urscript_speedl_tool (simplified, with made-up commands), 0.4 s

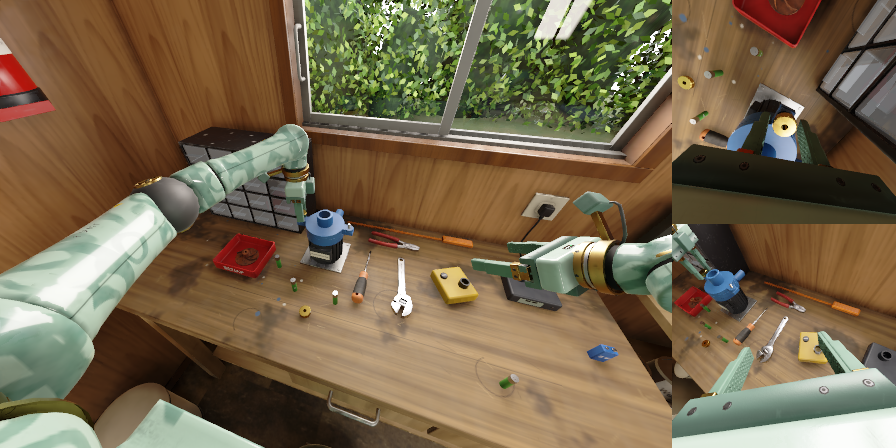R 307 325 280, -32 65 69, 91 0 42, 90. L -103 416 526, 0 100 0, 1 0 100, 39. Base. Head 17 41. Camera 577, 0 66 75, 100 0 0

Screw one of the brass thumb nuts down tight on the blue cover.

right: speedl(in_tool([-0.001, 0.000, -0.001, 0.00, 0.00, 0.00]), a=5)
right: rq_move(46)
left: speedl(in_tool([-0.001, -0.002, -0.001, 0.01, 0.00, -2.24]), a=5)
left: rq_move(164)
set_base([0.000, 0.000, 0.000])
set_head([0.00, 0.00])
